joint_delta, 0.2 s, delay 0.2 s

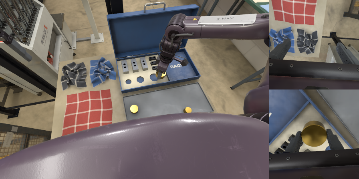R joints 99 49 -116 103 -70 1 91, 465 -243 90, 0 -1 -100, -79 61 0, 58. L joints -18 135 27 104 -79 41 127, 445 343 356, 0 0 -100, 0 100 0, 110. Torso joints 767. Base. Head -11 63. Camera 119 -12 637, 44 -9 -89, -20 -98 0

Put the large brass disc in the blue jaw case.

R462435499442530495511490 L501498500502499499500500 B500500500 E500500
